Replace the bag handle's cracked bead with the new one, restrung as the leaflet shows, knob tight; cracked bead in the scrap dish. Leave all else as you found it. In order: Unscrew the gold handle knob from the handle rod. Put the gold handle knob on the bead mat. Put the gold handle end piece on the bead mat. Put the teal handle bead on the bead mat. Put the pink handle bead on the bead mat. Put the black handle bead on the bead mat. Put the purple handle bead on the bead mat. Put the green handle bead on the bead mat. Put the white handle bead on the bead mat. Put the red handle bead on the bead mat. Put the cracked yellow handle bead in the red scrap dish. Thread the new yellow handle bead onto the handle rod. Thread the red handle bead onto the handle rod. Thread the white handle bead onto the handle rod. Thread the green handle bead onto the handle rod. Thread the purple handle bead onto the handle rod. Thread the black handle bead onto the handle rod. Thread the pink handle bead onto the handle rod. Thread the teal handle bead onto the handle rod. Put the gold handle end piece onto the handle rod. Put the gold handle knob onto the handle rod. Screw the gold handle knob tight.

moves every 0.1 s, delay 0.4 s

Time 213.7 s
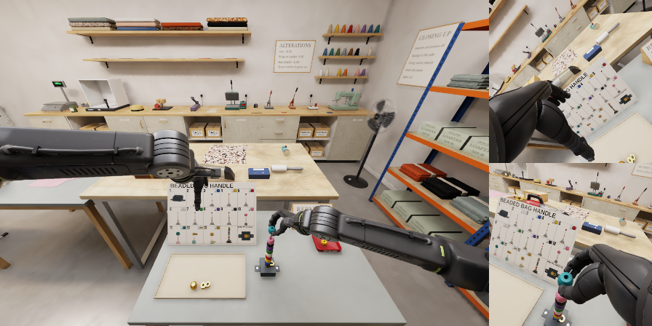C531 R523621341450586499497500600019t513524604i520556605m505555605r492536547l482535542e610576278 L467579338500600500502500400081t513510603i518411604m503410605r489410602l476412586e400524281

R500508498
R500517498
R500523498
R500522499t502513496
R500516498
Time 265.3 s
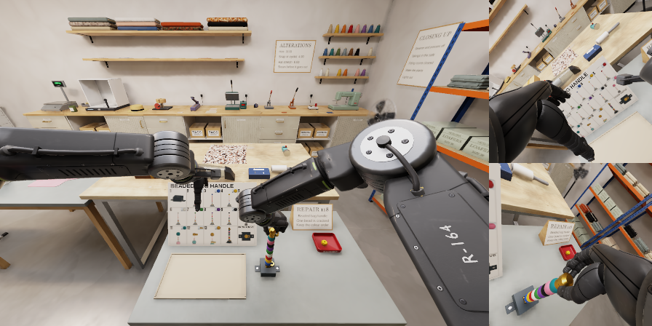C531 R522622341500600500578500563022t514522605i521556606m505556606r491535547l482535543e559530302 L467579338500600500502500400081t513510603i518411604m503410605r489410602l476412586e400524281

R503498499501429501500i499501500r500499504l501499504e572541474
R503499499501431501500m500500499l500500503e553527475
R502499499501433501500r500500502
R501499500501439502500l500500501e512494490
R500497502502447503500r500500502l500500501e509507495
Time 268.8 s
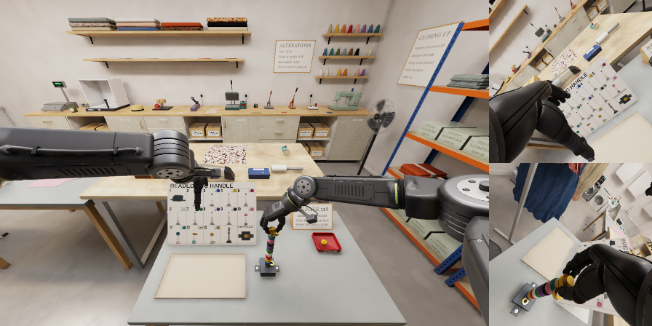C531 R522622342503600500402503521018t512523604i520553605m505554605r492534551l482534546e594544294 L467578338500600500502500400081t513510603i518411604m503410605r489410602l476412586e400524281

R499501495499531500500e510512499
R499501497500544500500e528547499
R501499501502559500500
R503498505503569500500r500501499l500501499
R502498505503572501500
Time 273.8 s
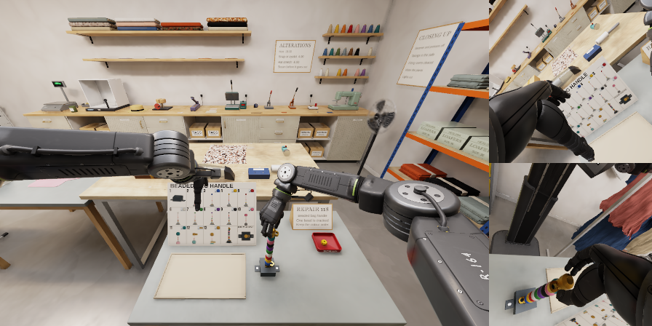C531 R522622341500600500432500426033t513517604i520562605m505562605r492534555l482532549e579559304 L467579338500600500502500400081t513510603i518411604m503410605r489410602l476412586e400524281

Rt500505500i500495500m500495500e498495500
Rt500504500i500495500m500495500
Rt500501499i500499499m500498499
R500500498500504500500t501507498i499498499m500496498l500501500
R500500499501521500500t501514496i499496498m500495497r500500498l500501498
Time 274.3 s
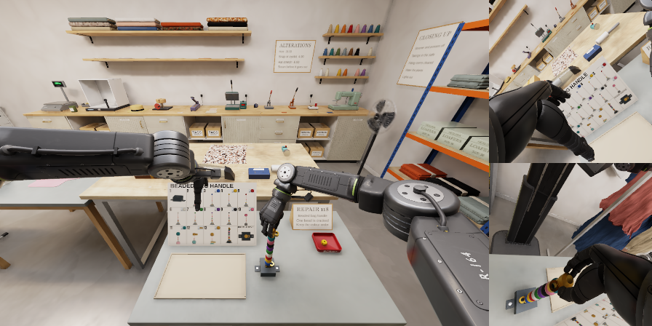C531 R522622341501600500431500427021t513523605i520557605m505556606r492534555l482532549e579559304 L467579338500600500502500400081t513510603i518411604m503410605r489410602l476412586e400524281

R501500499501542500500t501516495i499494498m500493497e531492485
R501499498501558500500i499494499r500500497l501500498
R501499498500566501500t502514496l501500498e541479475
R500499498500570502500r500500498
R500499499501569502500r500500498l500500498
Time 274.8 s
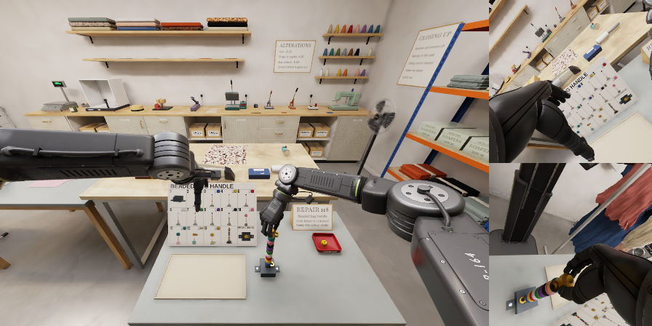C531 R522623341501600500423501436019t512524604i520555605m505555605r492534554l482533548e581559303 L467580338500600500502500400081t513510603i518411604m503410605r489410602l476412586e400524281

R499499498501557502500
R498499498501543502500t503514496r500500498l500500498
R499499498501532502500e474450500
R500499498500528501500e473459501
R501499497500526501500r500501498l500501499e486479500
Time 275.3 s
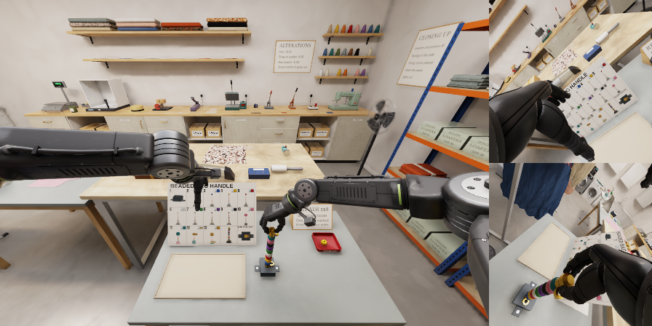C531 R522622342503600500402503521018t512524604i520555605m506555605r492534551l483533545e594549295 L467579338500600500502500400081t513510603i518411604m503410605r489410602l476412586e400524281

R499500496499532500500t502513497i499495499m499493498e512517499
R499500498500546500500t502511497i499496499m499494498e530551499
R501499501502560500500t502510498r499501499l500501499
R503498504503570500500t503512497
R502498504503572501500t503514496i500495498m500493498e474522521
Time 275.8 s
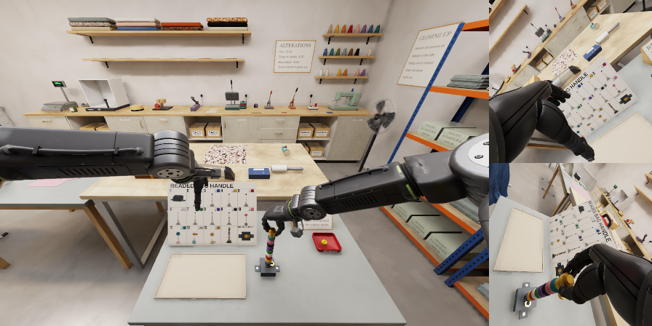C531 R522622341501600500422501562019t512524604i520555605m506555605r492534548l482534544e588531293 L467579338500600500502500400081t513510603i518411604m503410605r489410602l476412586e400524281

R499499502503572500500i500494498r500501499e454499526
R499499500502572500500i499494498e435478526
R499499498501572499500r500501500e421465522
R501499498501572498500e415462515
R502499498501572497500e417470509
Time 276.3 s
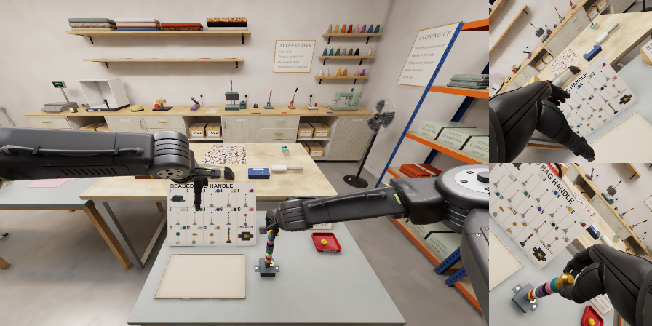C531 R522622341500600498493502600018t513524604i520555605m505555605r491535547l482535543e591546296 L467579338500600500502500400081t513510603i518411604m503410605r489410602l476412586e400524281

R501498499501560498500e433480504
R500498499500539498500
R500499498500519499500
hold
R501499498t501509498i500496499m500494498
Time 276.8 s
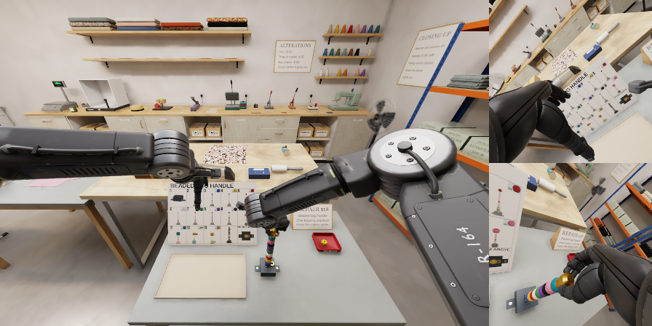C531 R522622341500600500584500554018t513524604i520555605m505555605r491536547l482535542e559533304 L467579338500600500502500400081t513510603i518411604m503410605r489410602l476412586e401524281

hold
hold
R500498499t501507498i499497499m500496498
R501498499500497500500t500502500i500499500m500499500
R501498499500478500500t500499500i500501500m500501500e508491496
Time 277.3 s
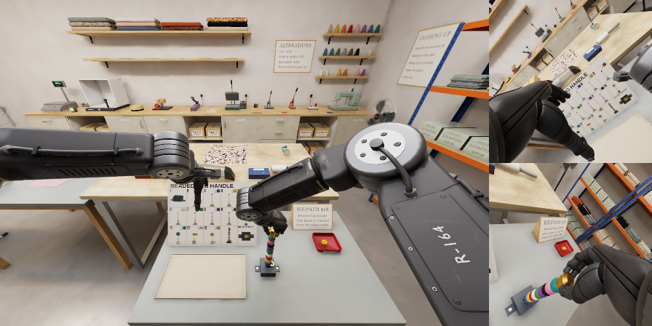C531 R522622341500600500592500540019t513524604i520555605m505556605r491536547l482535542e553532304 L467579338500600500502500400081t513510603i518411604m503410605r489410602l476412586e400524281

R501499499500456500500t500499500i500501500m500501500e525491494
R501499498500439500500t500499500i500502500m500502500
R501500498499432501500t500498500i500503500m500503500e560504491
R500500497499429501500t500495500i500504500m500504500r500499501l500499501e577522489
R500500497500428501500r500500503l501498502e588539484
R502499498501428501500r500499503l500499503e585550478
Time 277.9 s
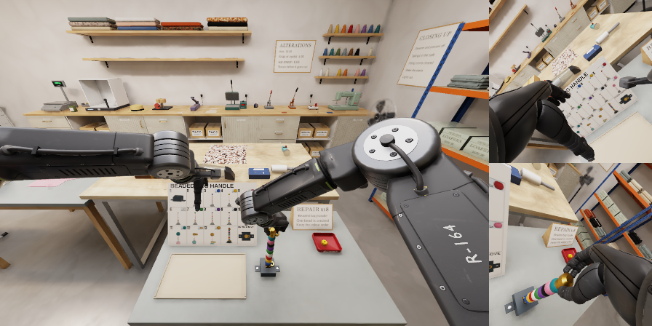C531 R522622341501600500571500570023t513522605i520557605m505557606r491536547l482535542e559530303 L467579338500600500502500400081t513510603i518411604m503410605r489410602l476412586e400524281

R503499499502429501500i500501500r500498504l500499503e571540474
R503499500502432501500r500499505l500500505e551527476
R502499499501435501500r500499504
R501498500501441502500r500500502e510494491
R500497502501448502500r500500502e507505496
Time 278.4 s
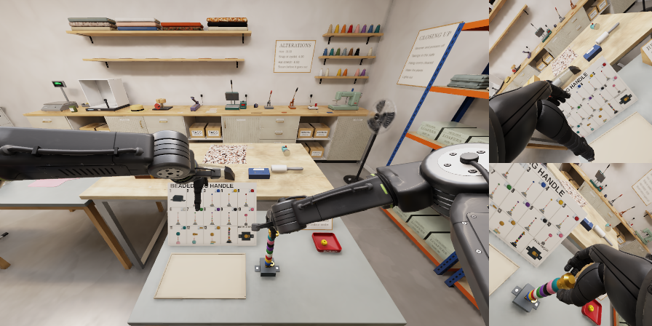C531 R521622340501600498480502598031t512517605i520561605m505561606r492535551l482533545e589542296 L467579338500600500502500400081t513510603i518411604m503410605r489410602l476412586e400524281

R499497504502454503500r500500501l500500501
R500498502501453502500
R500498500500445502500
R500498499499436502500
R499498498499430502500
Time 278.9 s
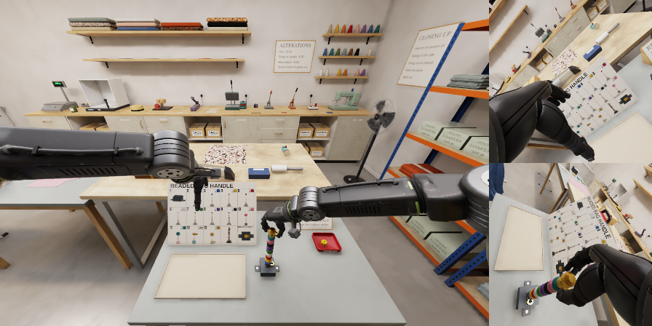C531 R522622341503600499419503558032t512517605i520561605m505561606r492534555l482533549e596543292 L467579338500600500502500400081t513510603i518411604m503410605r489410602l476412586e400524281

R498498498499436503500e465526523
R498499498499456503500
R498499498
hold
hold
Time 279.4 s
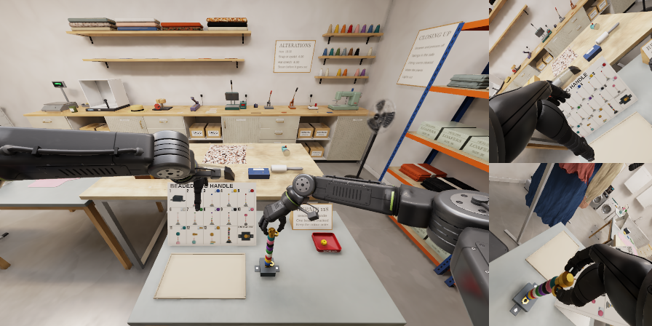C531 R522622341502600500402502481032t512517605i520561605m505561606r492534555l482533550e594558295 L467579338500600500502500400081t513510603i518411604m503410605r489410602l476412586e400524281

hold
Rt500502500i499499500m500498500
Rt500505500i499493500m500494500
Rt500505500i500491500
Rt500505500i500496500m500494500
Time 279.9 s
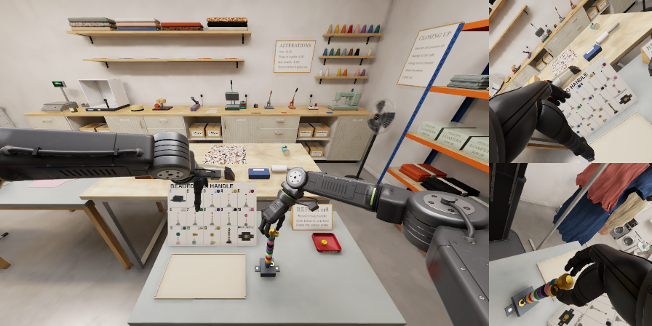C531 R522622341500600500411499454032t512517605i520561605m505561606r492534555l482533550e588562299 L467579338500600500502500400081t513510603i518411604m503410605r489410602l476412586e400524281

Rt500505500i500496500m500495500
Rt501506498m500497498
Rt501514496i499493498m500494497r500500498l501500498
Rt502521492i498490496m500491495
Rt502520493r500500497
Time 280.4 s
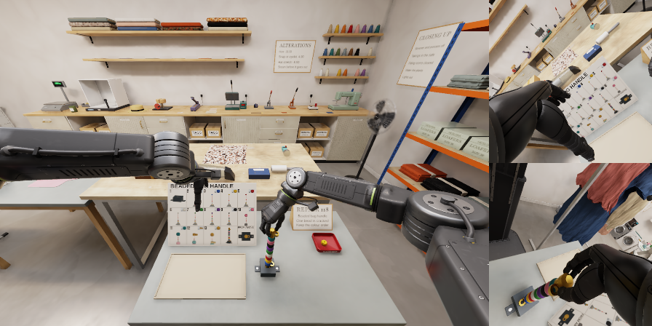C531 R522622341500600500411500454021t513521605i520555605m505555606r492534555l482533550e588562299 L467579338500600500502500400081t513510603i518411604m503410605r489410602l476412586e400524281

Rt502520493i498489496m500490496l500500498
Rr500500498
Rr500500498l500500498
hold
R500499499501505500500r500500498l501501498
R500499499501512499500
R500499498501517499500r500500498l500500498
R500499498500520500500e513494492
R500499498500521500500
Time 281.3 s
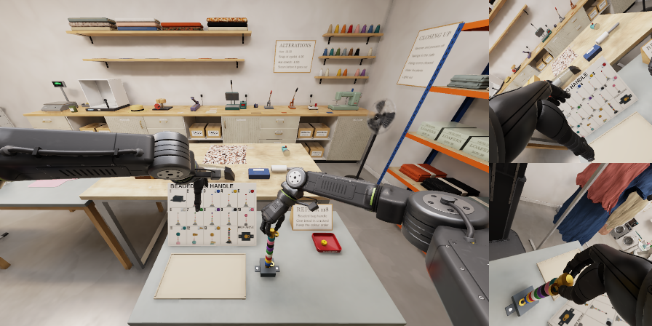C531 R522622341500600500411500454018t513524604i520554605m506554605r492534551l482533546e588562299 L467579338500600500502500400081t513510603i518411604m503410605r489410602l476412586e400524281

R501499499500521500500r500501499l500501499
R500499499500521500500
R500498499500521501500
R500498499500521501500
R500499498500521501500t504520494r500501499e509489493
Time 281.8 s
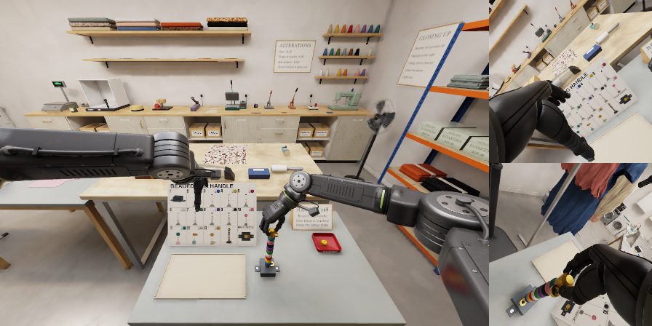C531 R522622341501600500403501474018t512524604i520554605m506554605r492534549l482534544e592561297 L467579338500600500502500400081t513510603i518411604m503410605r489410602l476412586e400524281

R500499498500521500500 Le500504502
R500499498501521500500
R500499498501521500500
R500499499500521500500
R500499499500521500500e498481499
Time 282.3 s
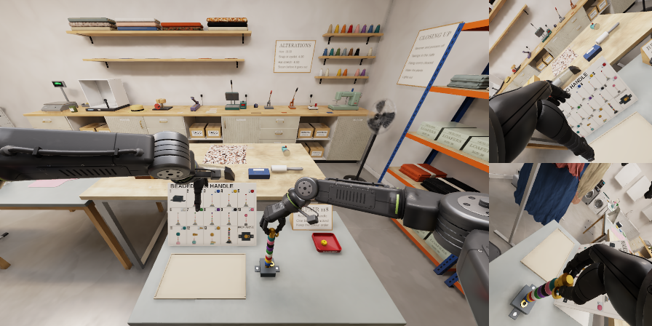C531 R522623341500600500400500506018t512523604i520554605m506554605r492535547l482535543e597557293 L467579338500600500502500400081t513510603i518411604m503410605r489410602l476412586e400524281

R500499499500522500500
R500499498500521500500e496480500
R500499498500521500500e497488500
R499499498500521500500e501497499
R499499498500521500500e504505498
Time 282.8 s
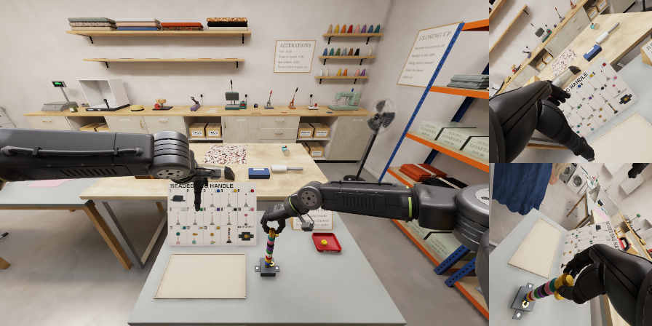C531 R522622341500600500405500532018t512523604i520554605m506554605r492535547l482535543e598552292 L467579338500600500502500400081t513510603i518411604m503410605r489410602l476412586e400524281

R500499499500522500500
R500499499500522500500
R500499499501522500500
R499499499501522501500t505521493r499501500
R499499499501521501500
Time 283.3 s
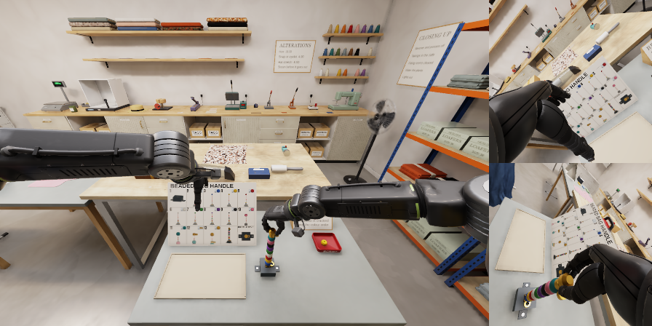C531 R522622341501600500419501558018t512523604i520554605m506554605r492535547l482535543e598547291 L467579338500600500502500400081t513510603i518411604m503410605r489410602l476412586e400524281

R500499499501521501500
R500499499500518500500
R500498499500514500500
R500499499500510500500
R500499499501508500500
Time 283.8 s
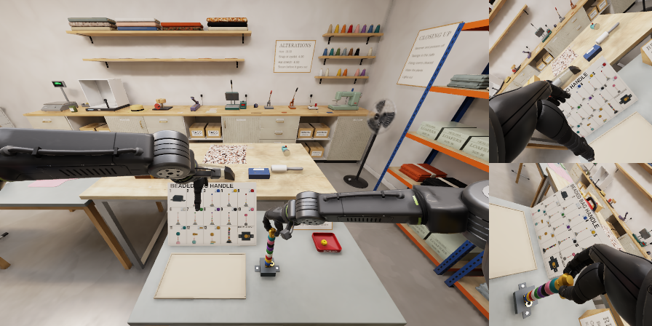C531 R522622341500600500442500582018t512523604i520553605m506554605r491536547l482535543e599551291 L467579338500600500502500400081t513510603i518411604m503410605r489410602l476412586e400524281

R500499499501507500500
R500499499500507500500
R500499499500507500500
R500499498500507500500e496498503
R500499498500507500500
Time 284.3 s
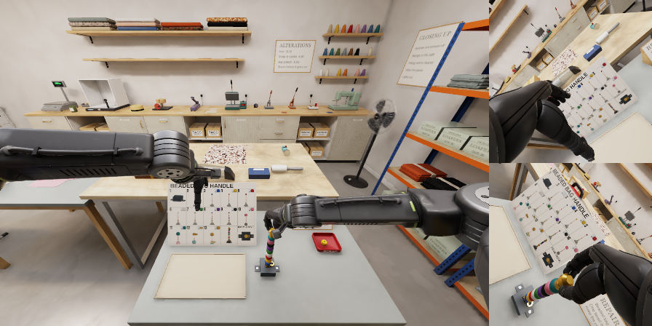C531 R522622341500600500456500590018t512523604i520553605m506554605r491536547l482535543e598552292 L467579338500600500502500400081t513510603i518411604m503410605r489410602l476412586e400524281

R500499499500499500500
hold
hold
hold
hold
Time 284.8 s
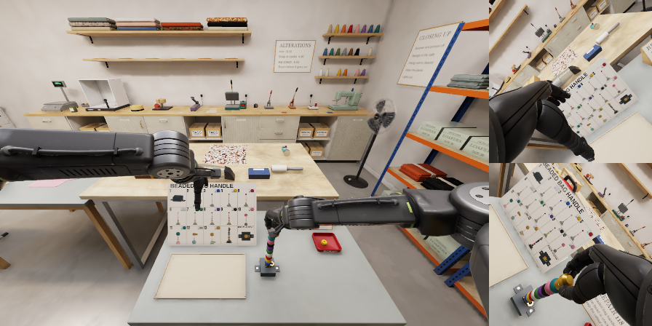C531 R522622341500600500465500594018t512523604i520553605m506554605r491536547l482535543e597552293 L467579338500600500502500400081t513510603i518411604m503410605r489410602l476412586e400524281

Rt504516495i499492498m499493498
R500498499t501506499i500497500m500498500
Rt500499500i500501500m500501500
Rt500499500
Rt500498499i499502499m500502499
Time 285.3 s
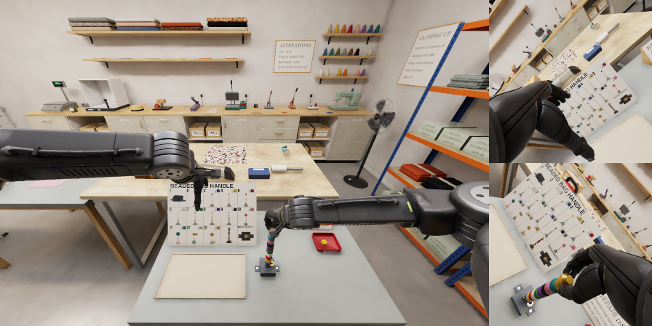C531 R522622341500600500462500593018t513523604i520554605m506554605r491536547l482535543e597552293 L467579338500600500502500400081t513510603i518411604m503410605r489410602l476412586e400524281

R500497498t500498500i500502500m500502500
R500488498t500495500i500506500m500506500r500499501l500500501
R500477498t500492500i500509500m500509500r500500503l501498502
R500463499r500499504l500498504
R500454499t500496500r500499502l500499503
R500454499r500498503
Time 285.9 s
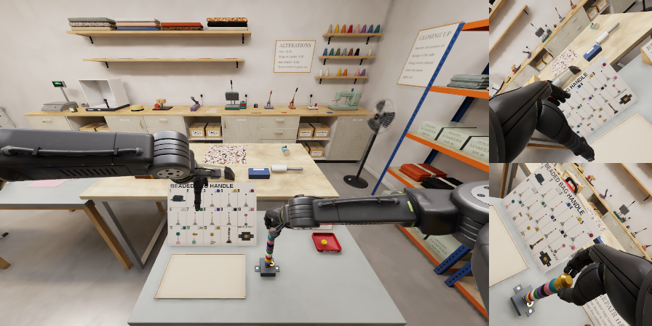C531 R522621341500600500463500593026t512519604i520558605m506558605r491536547l482535543e597551293 L467579338500600500502500400081t513510603i518411604m503410605r489410602l476412586e400524281

R500461498r500499503l501500501
R499475498r500499503l501500501
Rl500500501
Rr500500502l500500501
Rl500500501
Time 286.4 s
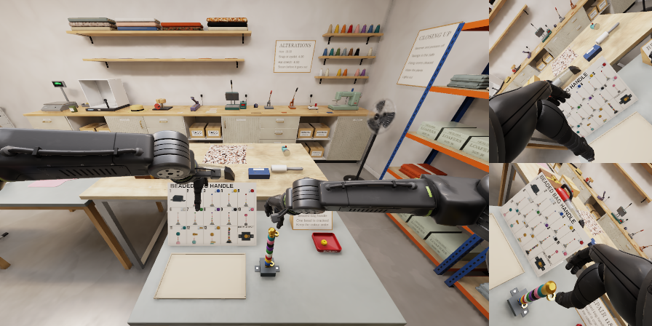C531 R522607341500600500463500593040t512512604i520565605m506566605r491534552l482533547e599546290 L467579338500600500502500400081t513510603i518411604m503410605r489410602l476412586e400524281

R500499499l501500501
Rl501500501
Rl500500501
Rl500500501
R500499499
hold
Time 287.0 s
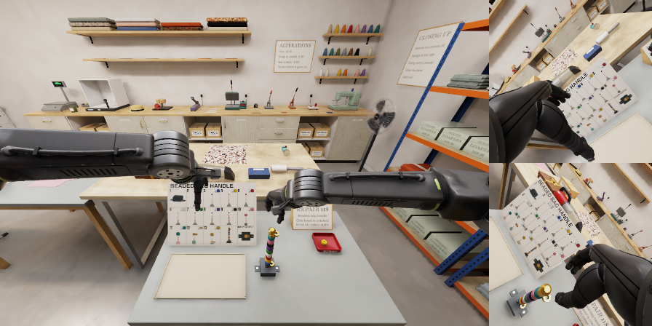C531 R522602341500600500463500593041t512512604i520565605m506566605r491534555l482533549e599543289 L467579338500600500502500400081t513510603i518411604m503410605r489410602l476412586e400524281

R499499499
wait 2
R500499499
hold
R500507499t500501500
R500520499t501507499i500497500m500497499r500500499
R500534498t500502500i500498500m500498500r500501500e496516507
R500543498t500504500e495519508
R500544498t501511498i500494499m500495499r500500498l500500498
R500539499t500501500i500499500m500499500r500499500l501500500
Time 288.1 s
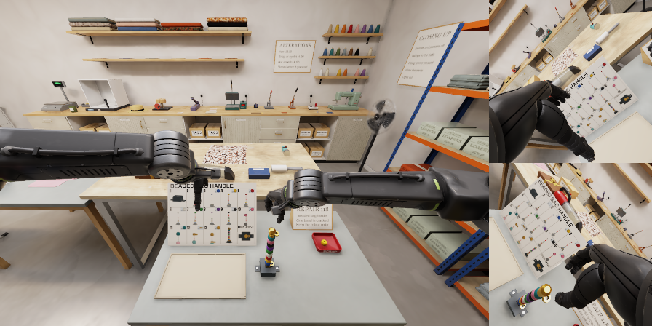C531 R522603341500600500463500593040t512513604i520565605m506566605r491534555l482533550e599543290 L467579338500600500502500400081t513510603i518411604m503410605r489410602l476412586e400524281

R500528499t500507499i500496500m500496500r500500499l500500499
R500516498t499494501i500502501m500501501r500500501l500500501
R500507498l500500501
Rr500500501
hold
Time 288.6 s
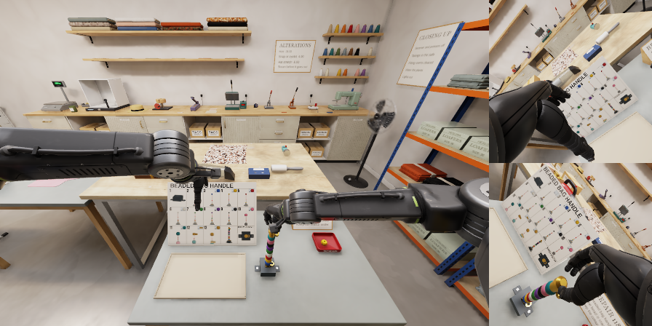C531 R522619341500600500463500593027t513521604i520561605m506561604r492533555l482533549e598550292 L467579338500600500502500400081t513510603i518411604m503410605r489410602l476412586e400524281

hold
Rt501503500i500497500m500497500
Rt501508500i500495500m500492500
Rt500505500i500494500m500495500
Rt500504500i500494500m500495500
Rt500499500i500494500m500499500
Rt500504499i500498499m500497499
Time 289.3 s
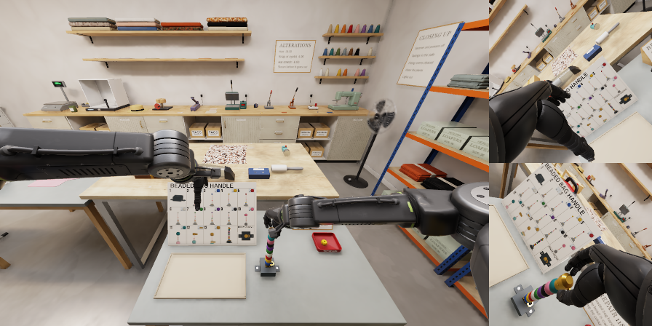C531 R522622341500600500463500593032t512517604i520561605m506561605r492534555l482533550e597552293 L467579338500600500502500400081t513510603i518411604m503410605r489410602l476412586e400524281

Rt501513496i499496498m499495497r500500498l500500498
Rt502521493i499493497m499491496l501500498
Ri499492497r500500497
Rt502519494i499491497m500490496l501501498
Rr500500498
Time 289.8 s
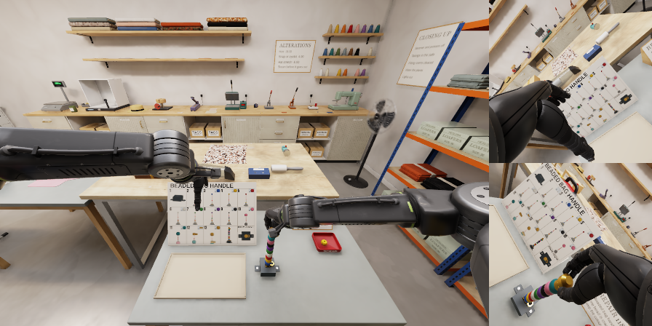C531 R522621341500600500463500593021t513521605i520554606m506555605r492534555l482533550e597552293 L467579338500600500502500400081t513510603i518411604m503410605r489410602l476412586e400524281

Rr500500498l500500498
R500499499500501500500r500500498l500500498
R500499499500506500500
R500499499500512500500r500500498l500500498
R500499499500516500500
R499499499500518500500
R499499499500518500500r500501498l500501499
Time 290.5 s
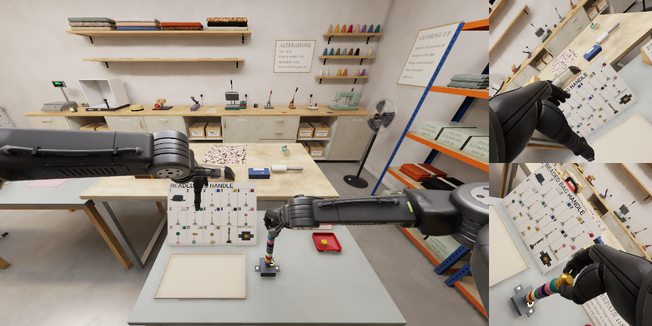C531 R522622341500600500463500593018t513524604i520554605m505555605r492534551l482533546e597552293 L467579338500600500502500400081t513510603i518411604m503410605r489410602l476412586e400524281

R500499499501519500500
R500499499501519500500e489500508
R500499499501519500500
R500499498500519500500t507519494r500501499l500501499e485493509
R500499498500518500500e484489509
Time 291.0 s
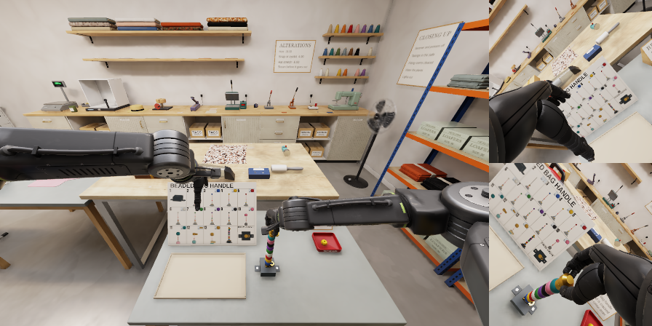C531 R522622341500600500482500598018t510524604i520553605m506555605r492534549l482534544e595554295 L467579338500600500502500400081t513510603i518411604m503410605r489410602l476412586e400524281

R500499499500515500500
R500499499500511500500e487489506
R500499499500508500500
R501499499500507500500t508519494m499489496r499501500
R501499499500507499500e491493504
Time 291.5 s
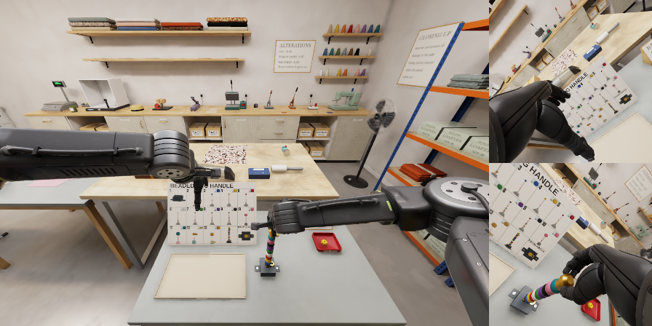C531 R522622341500600500508500600018t510524604i520553604m506555605r492535547l482535542e590553298 L467579338500600500502500400081t513510603i518411604m503410605r489410602l476412586e400524281

R500499499500507500500
R500499499500507500500e489492504
R500499499500507500500
R500499499500506500500t509519494i498492498e491493503
R500499499500506500500
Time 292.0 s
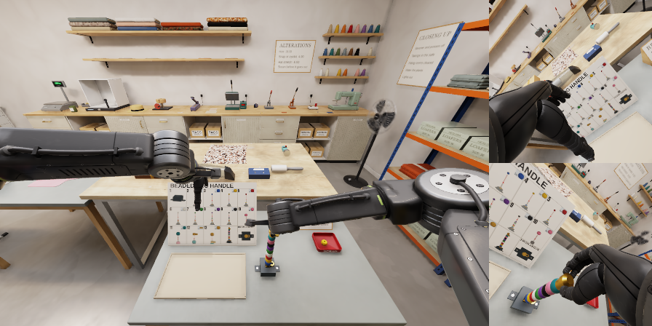C531 R522622341500600500520500598018t510524604i521553604m506555605r491536547l482535542e586550300 L467579338500600500502500400081t513510603i518411604m503410605r489410602l476412586e400524281

R500499499500506500500e491493503
R500499499500506500500
R500499498500505500500
R500499499500499500500
hold
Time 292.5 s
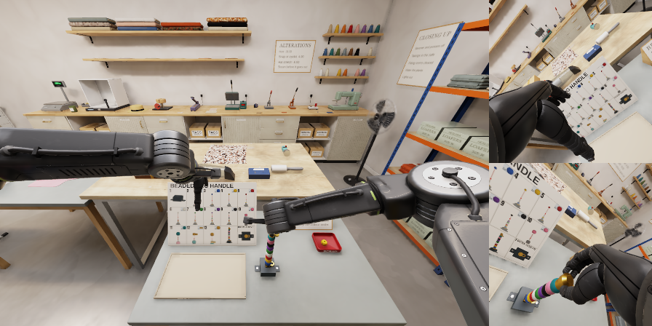C531 R522622341500600500529500596018t511524604i521554605m505555605r491536547l481535542e582547301 L467579338500600500502500400081t513510603i518411604m503410605r489410602l476412586e400524281

Rt509519493i497490497
hold
hold
Rt505513496i499493498m500494498
Rt501503499i500498499m500499499e499497500
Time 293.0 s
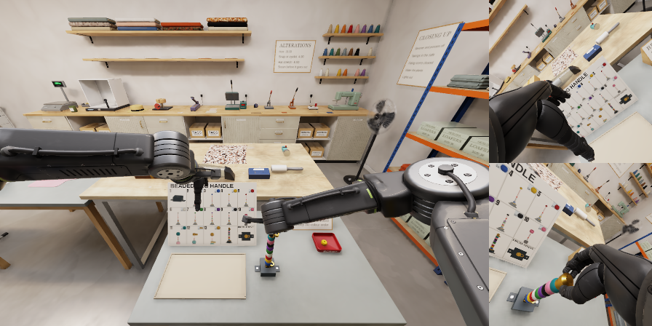C531 R522622341500600500531500595018t512524604i521554605m505555605r491536547l481535542e582546301 L467579338500600500502500400081t513510603i518411604m503410605r489410602l476412586e400524281

Rt500499500i501500500m500501500
Rt500499500i500501500m500502500
Rt500499500i500502500m500502500
R500497499t500498500i500503500m500502500
R500488499t500493500i500507500m500506500r500500501l500500501e498486498
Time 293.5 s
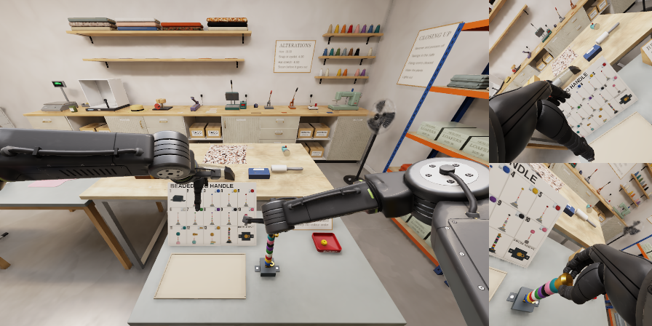C531 R522622341500600500530500595019t513523604i520555605m505555605r491536547l481535542e582546301 L467579338500600500502500400081t513510603i518411604m503410605r489410602l476412586e400524281

R500476499t500492500i500509500m500508500r501497503l501498504e495473495
R500462499r500499504l500499503e497460490
R500453498i499503500r500499503l501498505e499461487
R500454498r500501504l500500503e499463486
R500461498r500499504e497468487
